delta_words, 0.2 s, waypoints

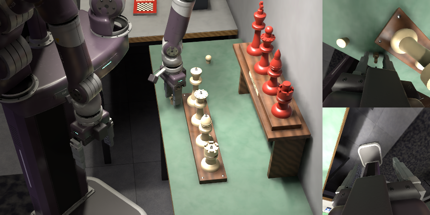R -197 961 911, 0 100 0, -64 0 -77, 94. L 18 1136 1333, 1 100 0, 51 -1 -86, 43. Base. Camera 1163, -1 66 75, 100 2 0

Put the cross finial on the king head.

R right 0 L right 0 close 40 B501500499
